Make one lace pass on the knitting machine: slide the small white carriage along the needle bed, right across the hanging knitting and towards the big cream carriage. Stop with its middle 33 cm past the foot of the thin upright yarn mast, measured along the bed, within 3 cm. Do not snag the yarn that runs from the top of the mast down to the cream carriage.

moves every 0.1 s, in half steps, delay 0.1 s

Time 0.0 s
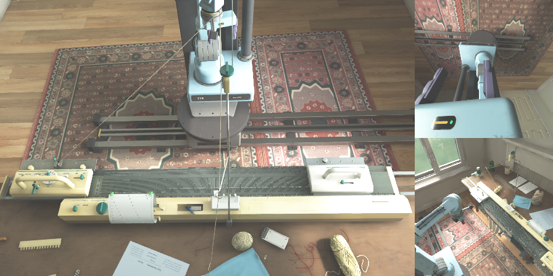C557 R494705484497600493404495473072e487678564

hold
B500505500
B500517500
B500532500
B500544501
B500551501
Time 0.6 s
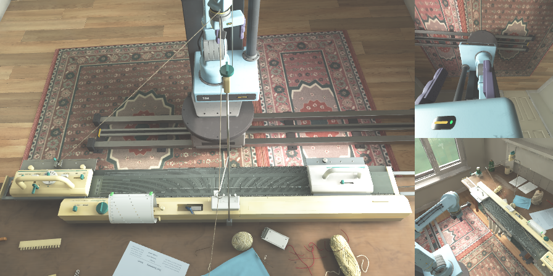C557 R503705484497600493404496473072e493678564

B500551501
B500544501
B500532500
B500517500
hold
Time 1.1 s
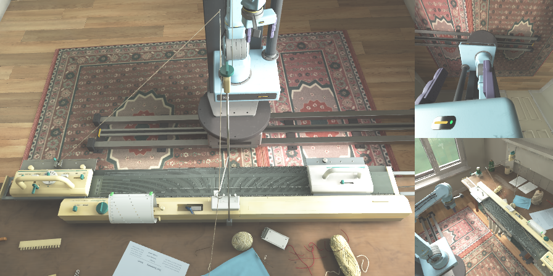C557 R527705483497600493404495473072e518678563

hold
hold
hold
hold
R513506484499494499472
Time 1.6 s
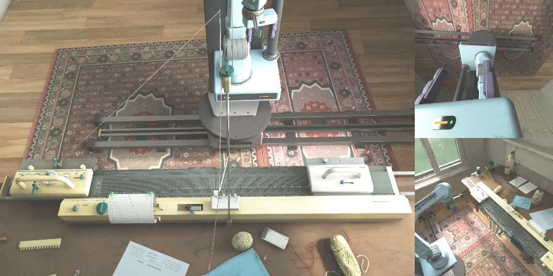C557 R526705483497600493404495473072e519678563

R526514464497486497500
R540520444493478496500
R549522433491472494500
R561526417489466495500
R569530406486462495500
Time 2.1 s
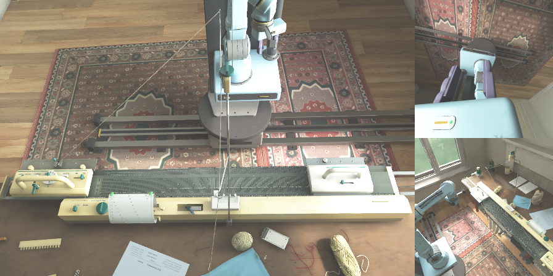C557 R536709470502599488411497455044e520677555

R572528403486460495500
R574528399484460496500
R574530399484460496500
R574528401482460496500
R574528399480460497500
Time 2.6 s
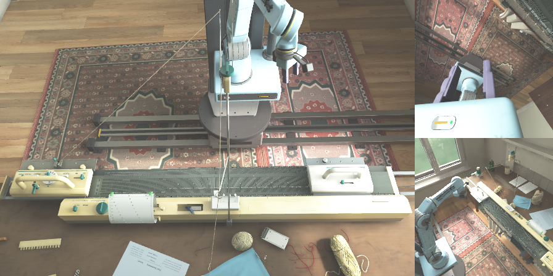C557 R556717444512597478432492427044e524681533

R575528397480460497500
R575530397480462500500
R574532399479462502500
R572532403477462500500
R572534400477462500500
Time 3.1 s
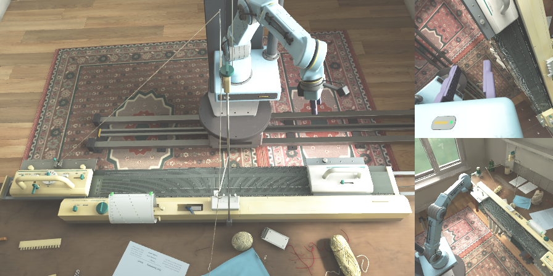C557 R576725417522592467462477410044e531691508

R572538403477462503500
R568540407476466505500
R557540421477470503500
R546540436482474502500
R532534456486482503500
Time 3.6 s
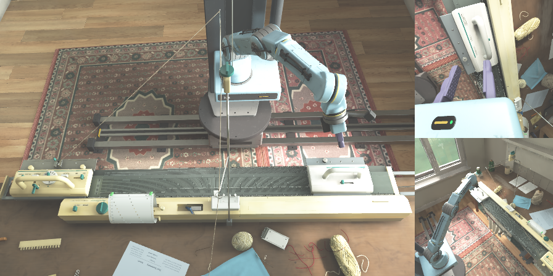C557 R593735393532585459492459409044e542711486

R521528470489488503500
R510514487
hold
hold
hold
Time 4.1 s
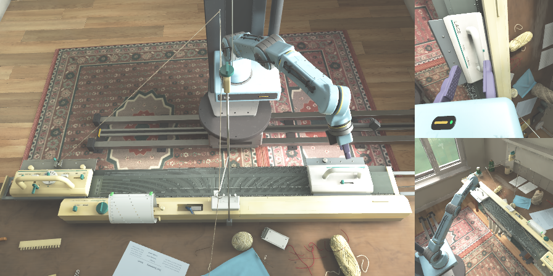C557 R597740388534583456499453412044e545718481

R503514489497500500492
R504530479494498500500
R507546470492498500500
R508552469490500499500
R510554473490500499500
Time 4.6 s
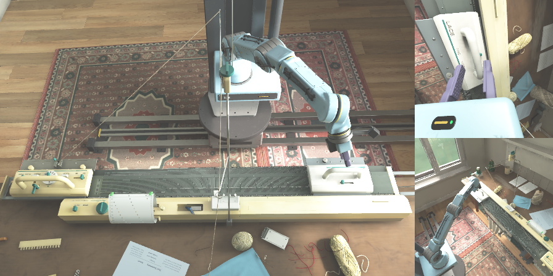C557 R598747383534581452500449414036e545720479

R508546480492500500500
R508532489494500500500
R507524496497500500500
R503510500497500500500
R500504500
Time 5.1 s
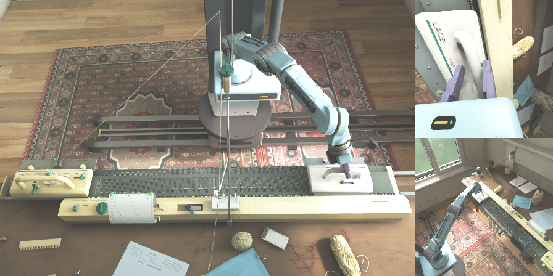C557 R600757379534578448500444417036e545723477

hold
R500500500500500500464
hold
hold
hold
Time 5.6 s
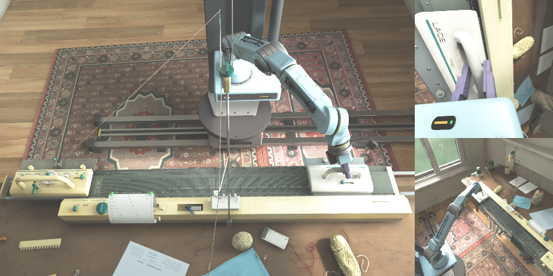C557 R600757379534578447499444417017e545722478

hold
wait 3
R490500499
R476500499500502503500
R455500498500502506500
R438500498500504508500
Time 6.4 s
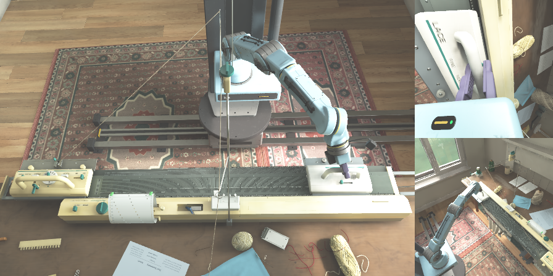C557 R599758379534578447499444417017e544721478

R419500500502506510500
R404500499500506511500
R392500499500508514500
R390500499500508514500
R387500499502508516500
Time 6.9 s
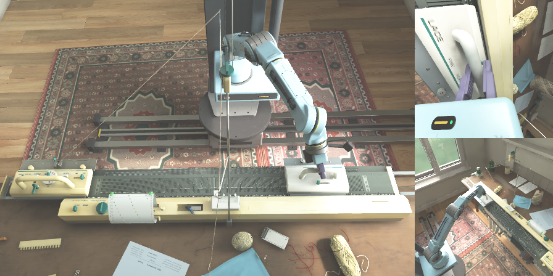C557 R578758379525580445499444417017e534713482

R385500497502508516500
R388500497500508514500
R388498497500508514500
R387498499500510514500
R387498499500508514500
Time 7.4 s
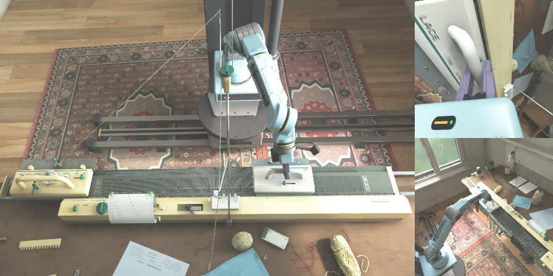C557 R549758380511582444499444417017e524707486

R387498499500508514500
R390500499500508514500
R388500497500508514500
R387500499500508514500
R387500499500508514500
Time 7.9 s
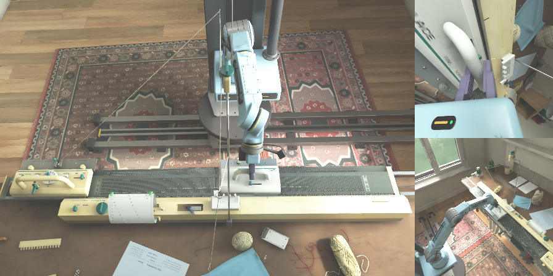C557 R521758380498583444499444417017e515705488

R387500499500508514500
R387500499500508514500
R387500499500508514500
R388500500502508516500
R388500500502508516500
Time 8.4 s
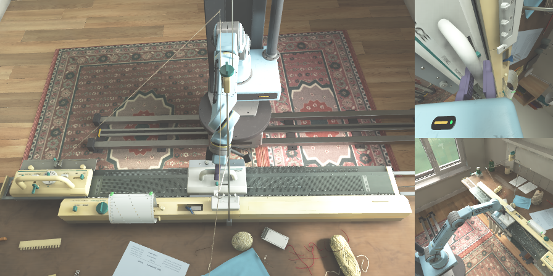C557 R492758380485582445498444417017e507706488

R388500500500508514500
R388500500500508514500
R387500502500508514500
R388500500500508514500
R388500500500508514500
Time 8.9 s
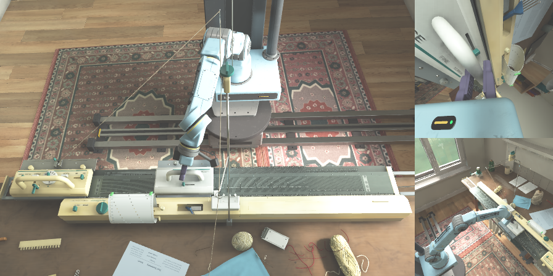C557 R463758381471580447498444417017e498710486

R390500502502508516500
R395502501500508514500
R401502501500508514500
R412502501500506511500
R431502500502504510500
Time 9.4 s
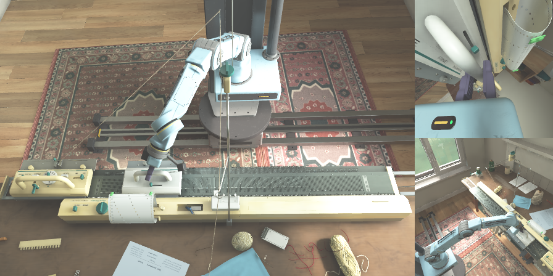C557 R435757381458575449498444417017e488719481

R446502501502504507500
R460502501502502507500
R476502499
hold
R497504500500500503500
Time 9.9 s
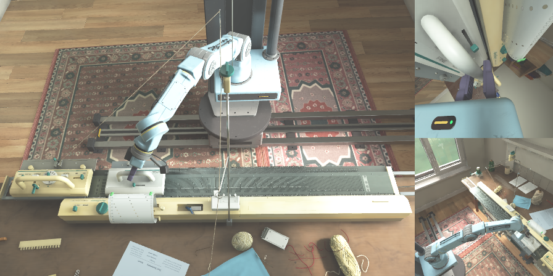C557 R422757381453574451499444417017e482727479

hold
hold
hold
R500500500500500500500
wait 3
R500500500500500500523
hold
hold
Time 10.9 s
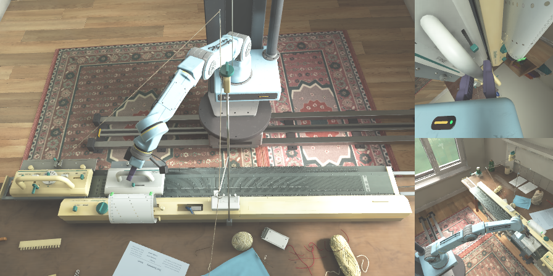C557 R422757381453573451499444417017e482726479

hold
hold
hold
R503496500
R510484501501500501500
R523470503
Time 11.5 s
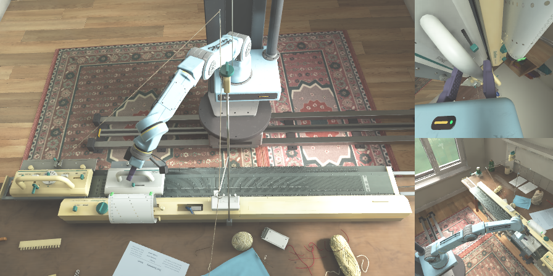C557 R422757381453573451499444417040e482726479

R540460511
R554454519
R568452527
R580456527500500500532
R585456527
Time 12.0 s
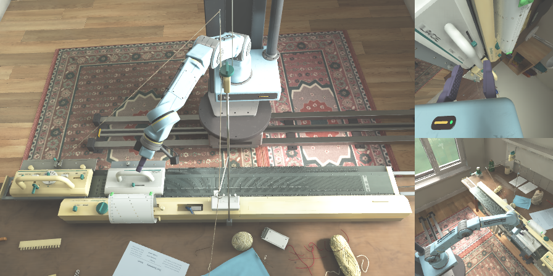C557 R434747385452573451499444417040e491715484

R581462523
R575468520
R562474516
R551480511
R535488507
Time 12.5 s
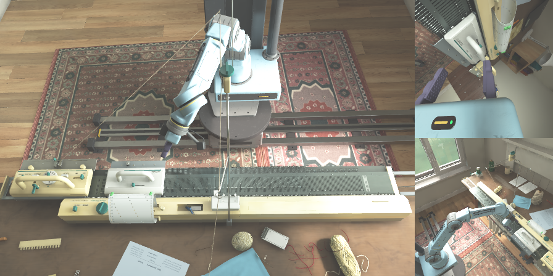C557 R455737391452573451499444417072e505702493

R517496503
hold
hold
hold
hold
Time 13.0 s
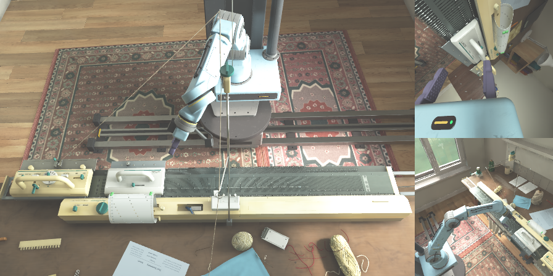C557 R459735392452573451499444417072e507700495

hold
hold
hold
hold
hold
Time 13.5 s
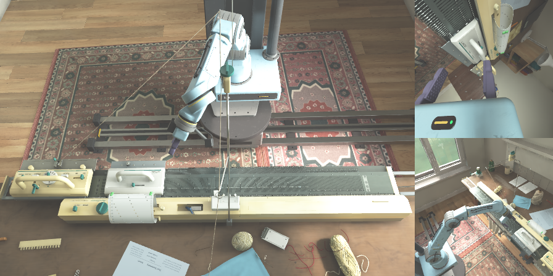C557 R459735392452573451499444417072e507700495

done
